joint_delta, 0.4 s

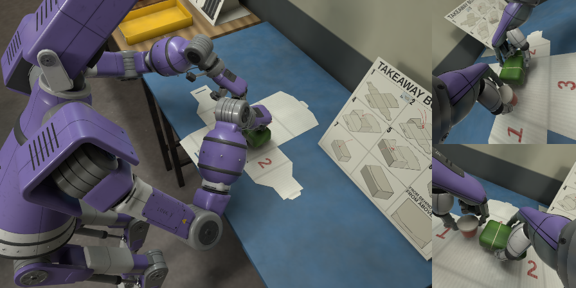R joints 60 17 -30 114 25 -88 42, 529 -30 55, -3 31 -95, 100 8 0, 38, tips 15 16 124, 15 91 126, 6 45 63, -10 43 55. L joints 73 33 -42 109 52 -78 6, 524 64 57, 0 0 -100, -70 71 0, 25, tips 16 -19 125, 16 -73 126, 6 -45 63, -10 -43 55. Torso joints 371. Base. Camera 144 -705 867, 24 62 -75, 89 -44 -7

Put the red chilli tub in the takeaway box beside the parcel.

R477504495487488534493485t501510499i501490500m500500500r500500500 L478500492489484527490485t501488498i501513497m500500500r500500500 B500500500
